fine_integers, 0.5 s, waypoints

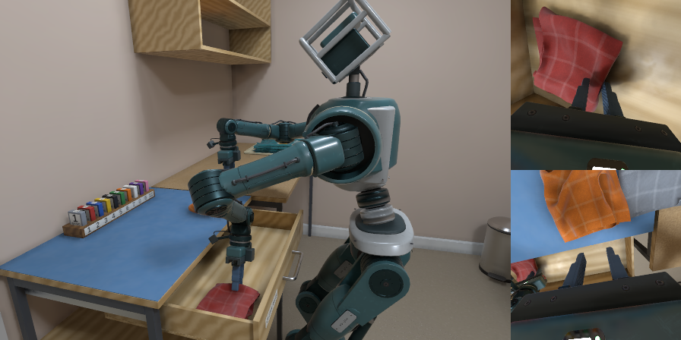R 479 -152 934, -1 -1 -100, 0 -100 1, 37. L 332 190 708, -1 33 -94, 1 -94 -33, 24. Base. Camera 28 959 1303, 29 -92 -27, -96 -29 -2
47901,-15243,93398,31290,-50,-226,3738,33238,19046,70842,-28022,-160,157,2388,0,0,0

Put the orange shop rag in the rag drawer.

47897,-15241,93399,31306,-73,-197,3738,33149,15289,72165,-29085,-172,168,2388,0,13,0
